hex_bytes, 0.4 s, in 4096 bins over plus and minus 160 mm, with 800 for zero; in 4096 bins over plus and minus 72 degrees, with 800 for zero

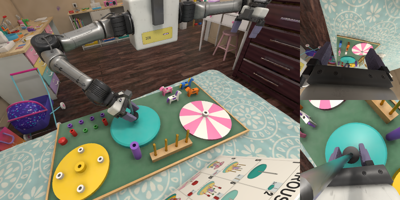R -115 440 390, 66 75 -7, -15 4 -99, 47. L 440 252 712, -22 97 -9, 40 0 -92, 94. Base. Camera 542, -6 68 73, 100 9 0

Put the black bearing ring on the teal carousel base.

6D8816944800800800A36800800800800800800000800800800
